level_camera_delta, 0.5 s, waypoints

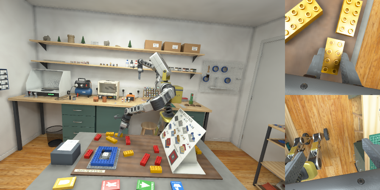R -34 96 1664, 0 100 0, -7 0 100, 110. L -156 529 998, -34 94 -3, -8 0 100, 30. Base. Camera 1379, 1 18 98, 100 -7 0

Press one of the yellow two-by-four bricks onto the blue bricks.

L496460485500501500470 B500500500
